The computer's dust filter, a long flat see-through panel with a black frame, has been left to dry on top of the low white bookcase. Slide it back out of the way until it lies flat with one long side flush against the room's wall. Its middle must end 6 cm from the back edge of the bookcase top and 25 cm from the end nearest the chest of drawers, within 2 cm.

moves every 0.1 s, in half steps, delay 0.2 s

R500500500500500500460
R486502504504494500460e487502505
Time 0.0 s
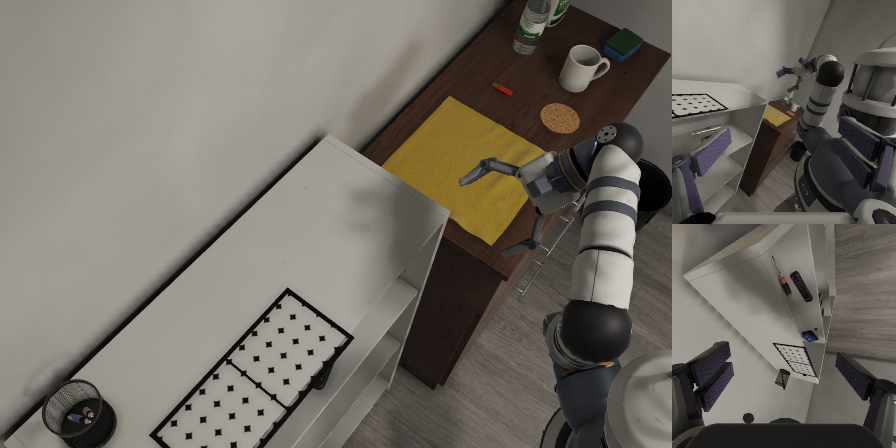C558 R568721394432573493546535418120e590694335 L545719270522507597591463482120e593730189

R464502508513484499460e468508511
R437506511520474500500e456512514
R417510513524470501500e455516512
R405514511525468503460e460516508
R402516508525468503460e463518505
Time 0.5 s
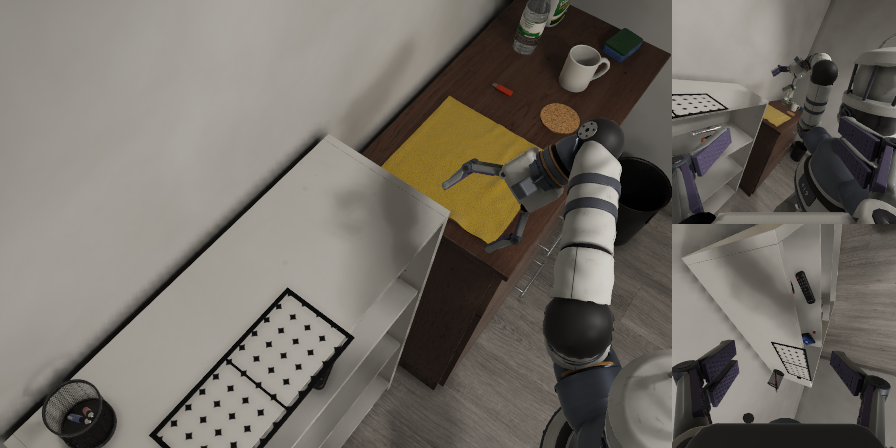C558 R560722396434574491555541428100e585695337 L545719270522507597591463482120e594730189

R401516502525466503460e464518502
R401520496527466502460e463522500
R401522491527466502465e466522497
R400526488527466502500e464526496
R402524482525466503500e475520493
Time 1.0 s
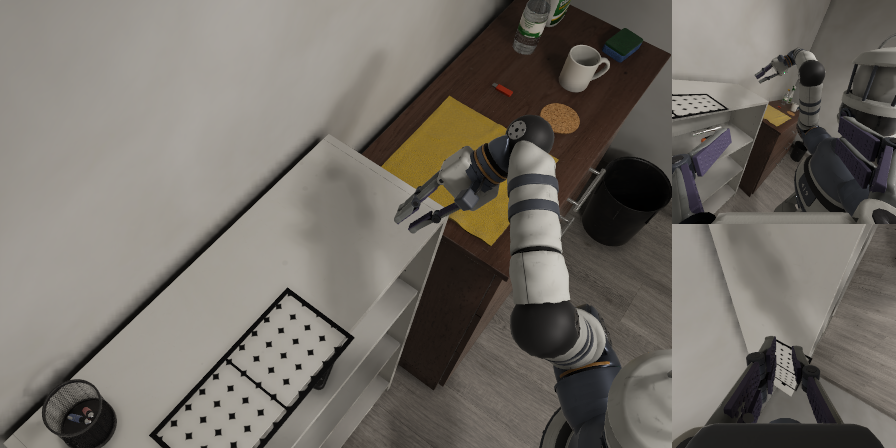C558 R537726397436576489572553455012e576699338 L546719270522507597591463482120e594730189

R405526479526466504500
R407528474526466504500
R406530472528466504500
R408532467527468502500e466532490
R409532464527466502500
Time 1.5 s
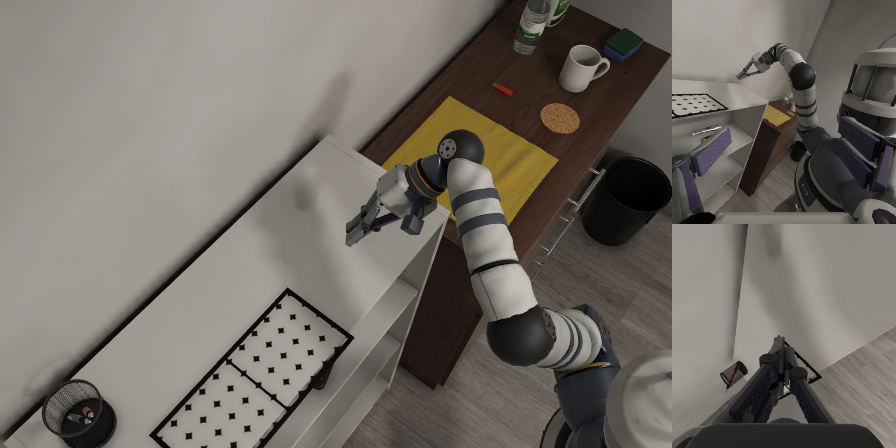C558 R515733392439578487579560488000e569705337 L546719270522507597591463482120e593731189

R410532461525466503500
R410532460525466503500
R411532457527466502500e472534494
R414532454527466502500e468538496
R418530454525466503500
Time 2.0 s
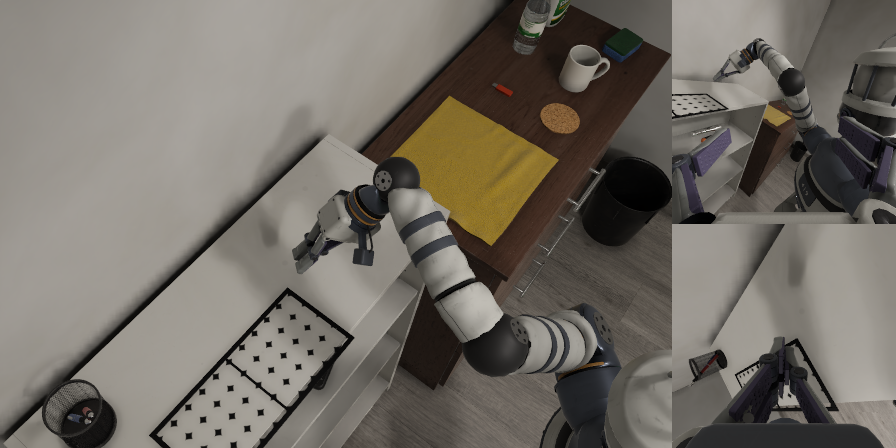C558 R494740384442581487578559523000e562712336 L545719270522507597591463482120e594730189

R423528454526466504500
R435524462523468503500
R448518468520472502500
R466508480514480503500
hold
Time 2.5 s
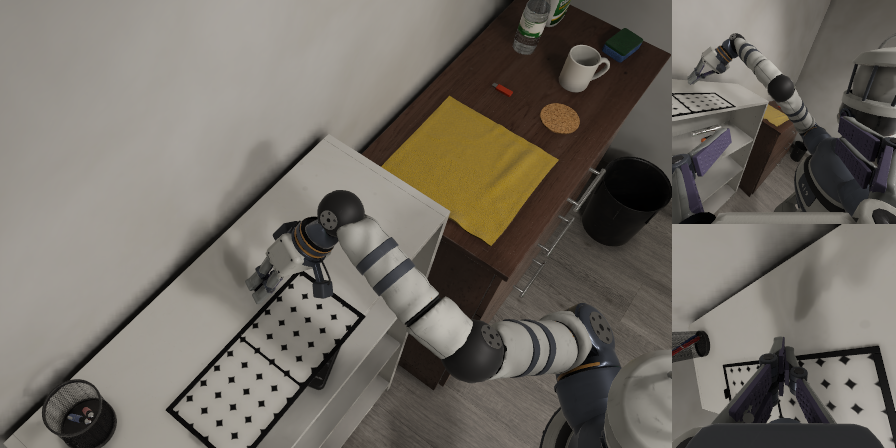C558 R476747374445583489567551554000e556719337 L545719270522507597591463482120e594730189

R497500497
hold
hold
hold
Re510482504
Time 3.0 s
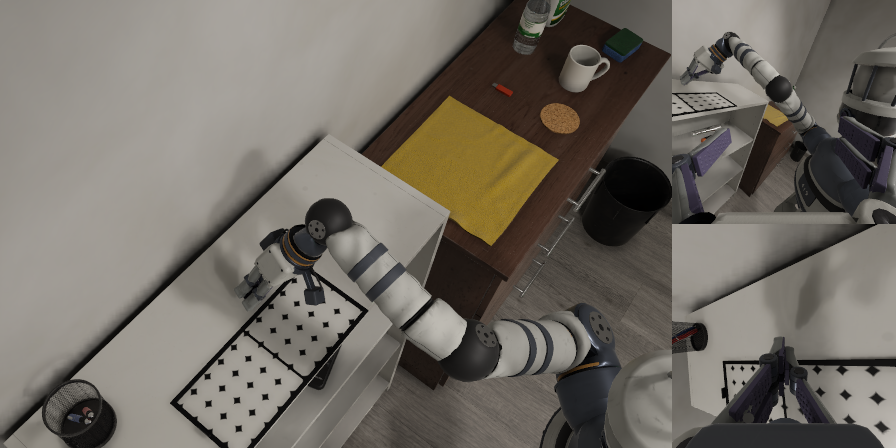C558 R473748372445583489563549560000e554720338 L545719270522507597591463482120e593730189

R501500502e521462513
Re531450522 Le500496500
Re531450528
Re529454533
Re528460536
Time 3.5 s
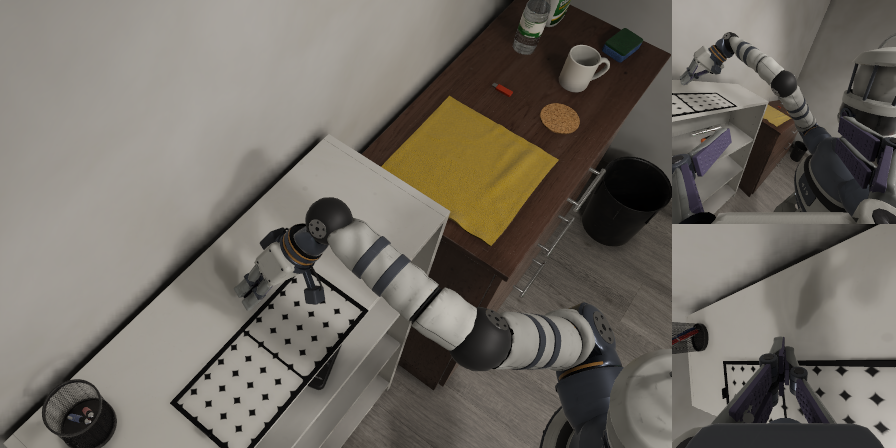C558 R473748372445583489562550560000e558715340 L546719270523507597591463482120e594730189

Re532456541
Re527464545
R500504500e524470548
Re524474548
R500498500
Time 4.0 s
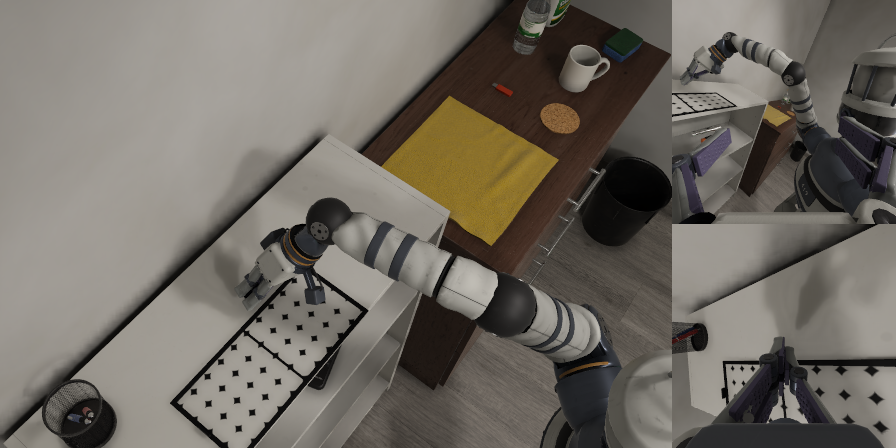C558 R473748372445583489563550560000e566704351 L545719270522507597591463482120e593731189

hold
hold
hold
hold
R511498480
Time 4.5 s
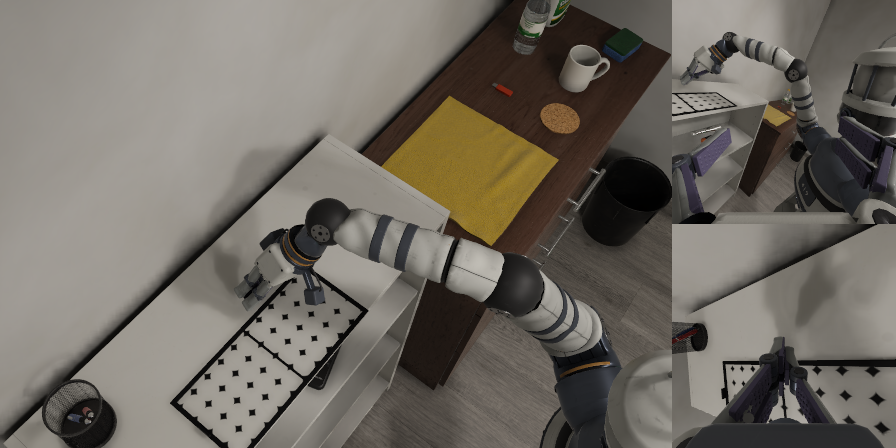C558 R473748372445583489562550560000e568702354 L545719270522507597591463482120e593731189

R521498457
R531500433
R536504425
R537514426
R532524437
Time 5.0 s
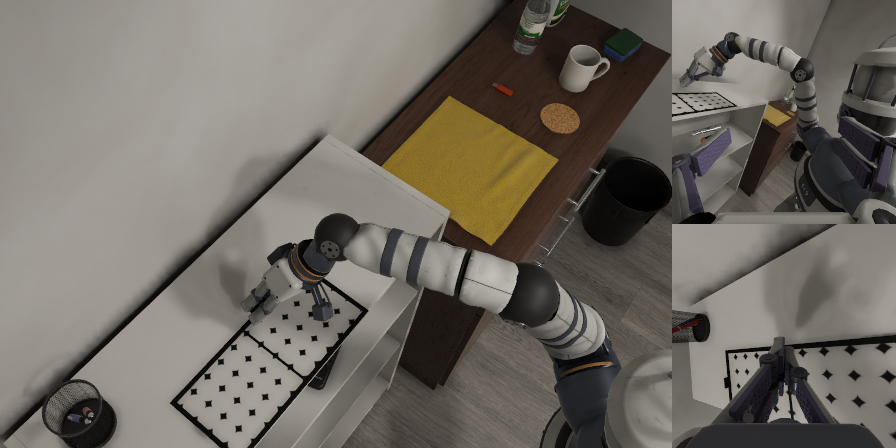C558 R477748364444582489562550560000e571700349 L545719270523507597591463482120e593731189

R521530457
R512532478
R505530491499500498500
R502526499
R500518511
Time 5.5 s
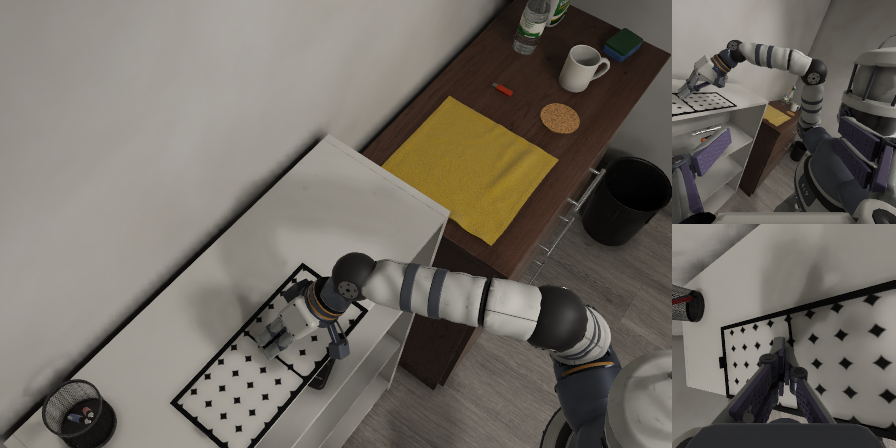C558 R482754352445583489562550560000e578698340 L545719270523507597591463482120e593731189

R498508527
R497508551
R495508571500500500500
R496506590
R501506601
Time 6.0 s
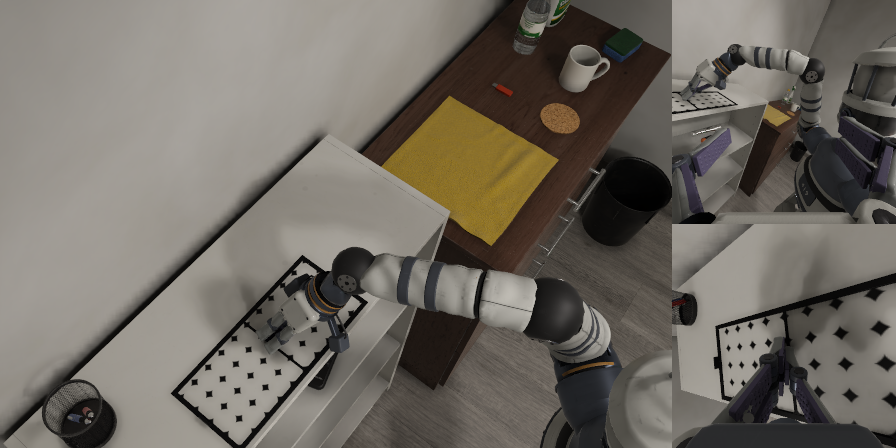C558 R482756358445583489562550560000e577697343 L546719270522507597591463482120e593731189

R501506608
R504506609
R503508607501502502500
R504508609
R500508610
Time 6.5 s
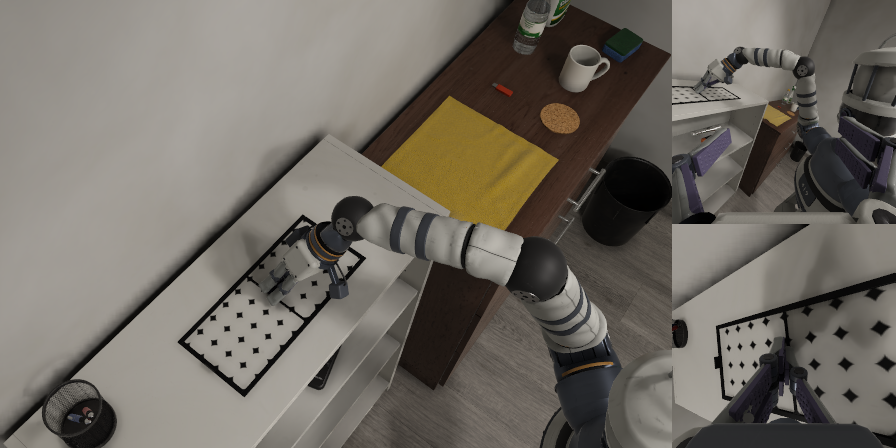C558 R482756381444582488562551560000e575697358 L546719270522507597591463482120e593731189

R497508607503500501500
R489508604
R482508596
R475508582
R471508562
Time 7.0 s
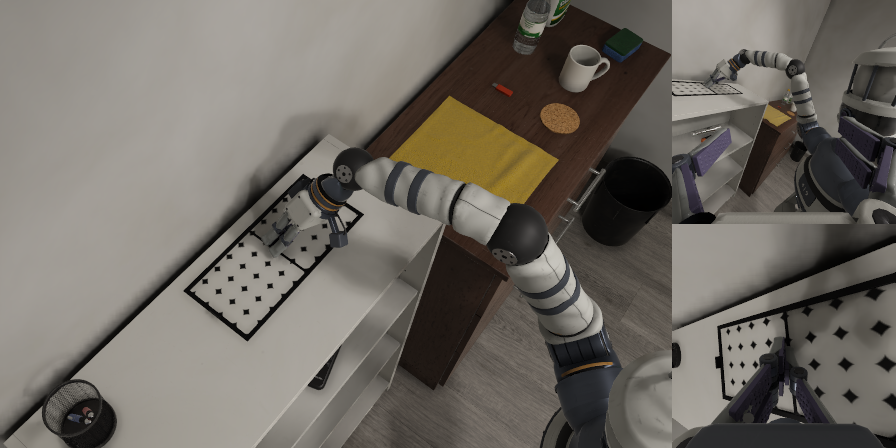C558 R481756407443581488561552560000e571703378 L546719270522507597591463482120e593731189

R475508543501502502500
R478508531
R486508519
R491510510502500499500
hold
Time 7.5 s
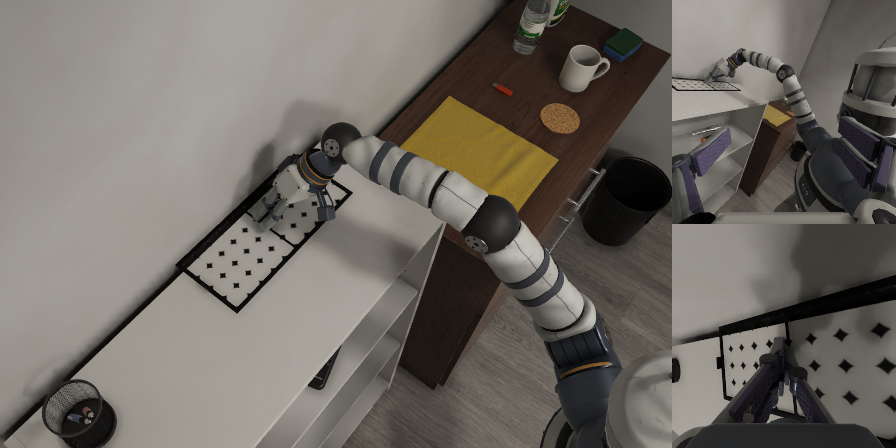C558 R477755415442581488561552560000e566709384 L546719270522507597591463482120e593731189

hold
hold
R498490505500500504500
R500470504500500506540
R512442508500502504540
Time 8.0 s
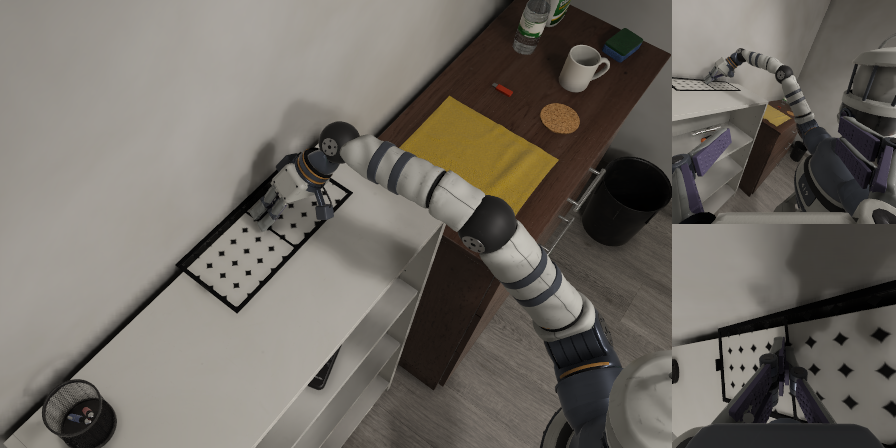C558 R476756416442581488561552560000e565711385 L546719270522507597591463482120e593731189

R534420508502502499540
R558420510501500493540e526474494
R580430515502500488540
R593446520503500486540
R596460518503500486540
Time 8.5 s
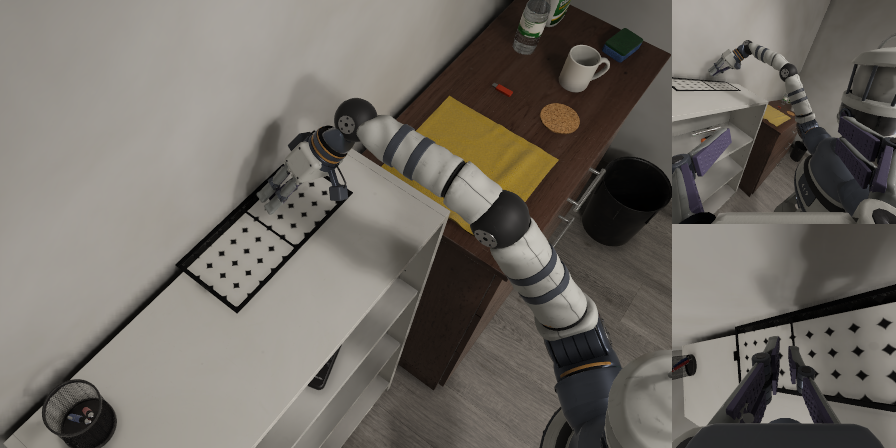C558 R483741418442581489561552560023e569707385 L546719270523507597591463482120e593731189

R582476516502500488540e537472491
R561486511501500491540e520482485
R534496508500500494540e504494488
R514498503500500496540
R503502501501500497540
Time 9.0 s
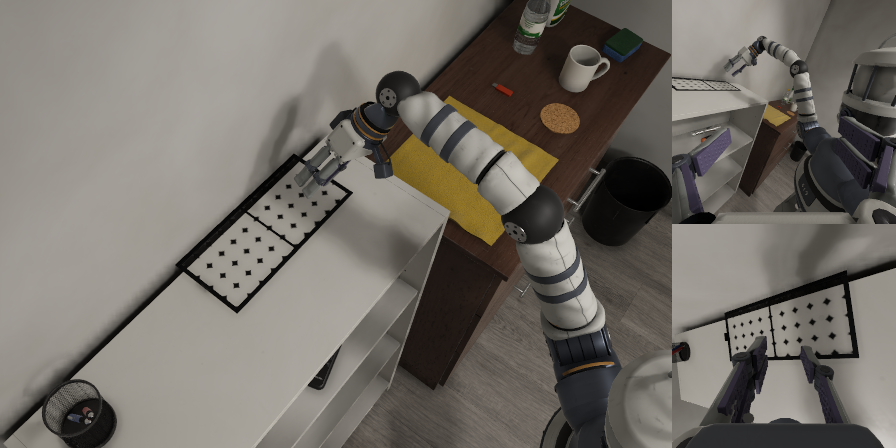C558 R502733421448585490565546560051e579699382 L545719270523507597591463482120e593731189

R500502500501500497539
hold
hold
hold
hold
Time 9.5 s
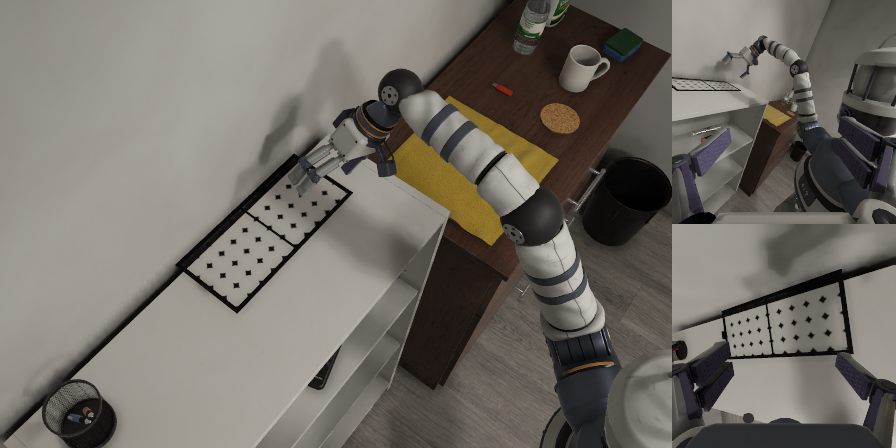C558 R503733422450586491566545561120e579699381 L545719270522507597591463482120e593731189

hold
hold
hold
hold
hold
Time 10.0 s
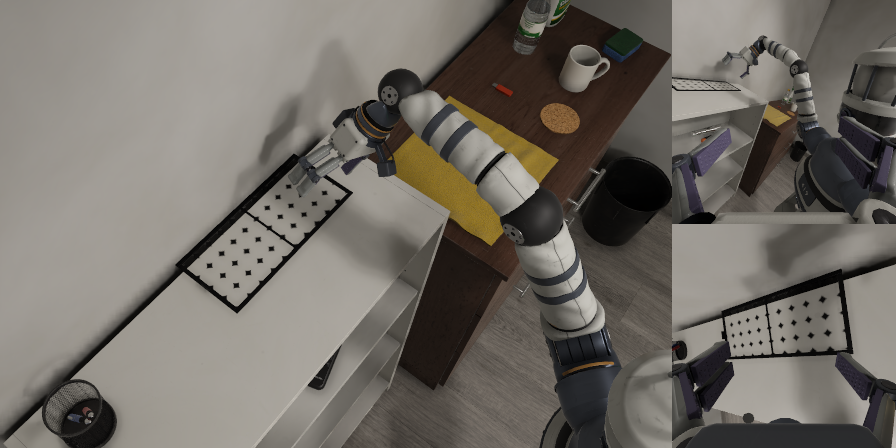C558 R503733422450586491566545561120e579699381 L545719270522507597591463482120e593731189

hold
hold
hold
hold
hold
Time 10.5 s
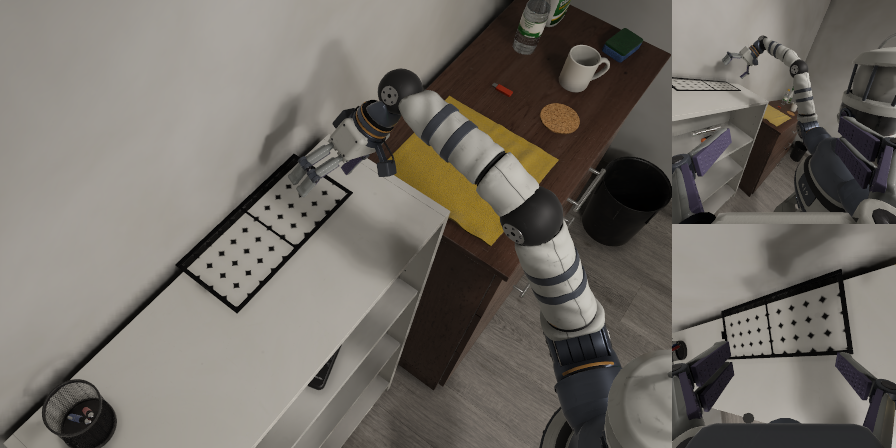C558 R503733422450586491566545561120e579699381 L545719270522507597591463482120e593731189

hold
hold
hold
hold
hold
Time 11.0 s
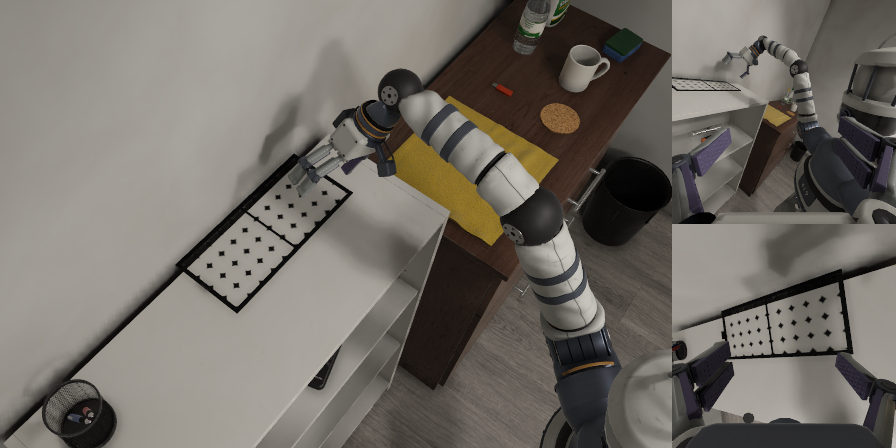C558 R503733422450586491566545561120e579699381 L545719270522507597591463482120e593731189

done
